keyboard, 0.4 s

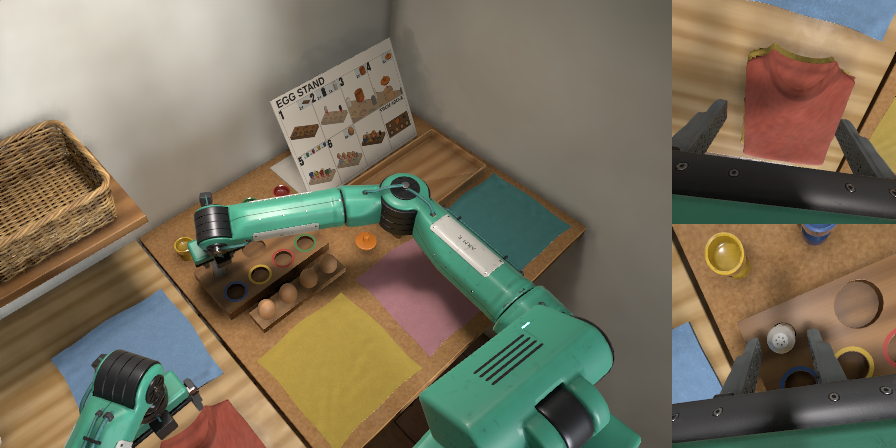R -264 978 670, -17 94 31, 87 0 49, 47. L -280 901 268, 0 100 -1, 72 0 69, 110. Base. Camera 1070, 1 79 62, 100 -1 0

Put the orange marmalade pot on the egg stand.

R> d52 r27 w31 k4 q1 l2 z12
